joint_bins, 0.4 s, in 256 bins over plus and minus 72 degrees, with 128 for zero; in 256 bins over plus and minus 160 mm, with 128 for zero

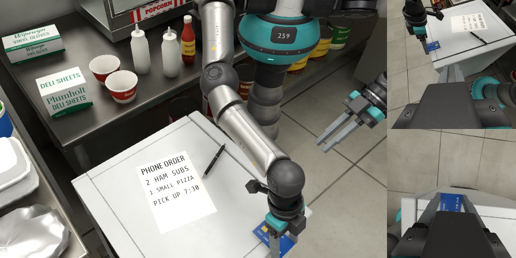R joints 71 2 -72 41 67 -73 -10, 566 18 874, 16 18 -97, 72 -69 0, 53. L joints 127 69 -143 136 -100 23 -173, 357 99 1003, 37 -61 -70, -86 -51 -1, 14. Torso joints 267. Camera 885 -153 1616, -66 -8 -75, -11 99 0

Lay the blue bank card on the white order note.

131 141 124 153 132 121 140 155 128 128 128 128 129 128 127 44 128
